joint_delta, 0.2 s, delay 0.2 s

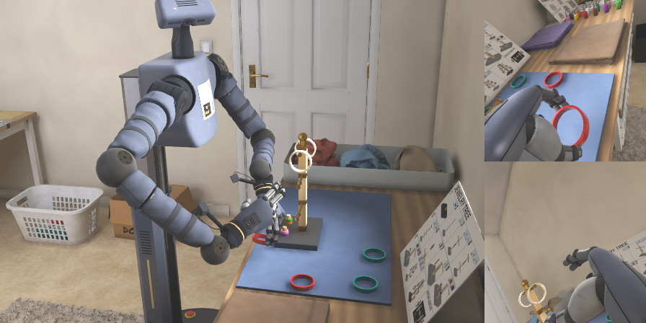R joints -17 78 -26 92 26 74 101, 373 -331 302, -1 100 1, 87 0 50, 86, tips 15 -4 124, 24 98 125, 6 97 126, -10 40 66, -22 40 59. L joints 31 14 -81 102 18 -52 42, 330 -150 72, -13 -22 -97, -66 74 -7, 62, tips 15 -10 125, 24 -87 125, 6 -87 125, -10 -43 56, -22 -41 51. Torso joints 819. Base. Camera 654 -1616 892, -24 91 -35, 97 24 -4

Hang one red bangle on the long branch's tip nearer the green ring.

R500500500500500500500501t500499500m500500500r500500500l501500500 L383646581622469575598485t504456488i498524498m500524495r500499500l500500500 B500500500
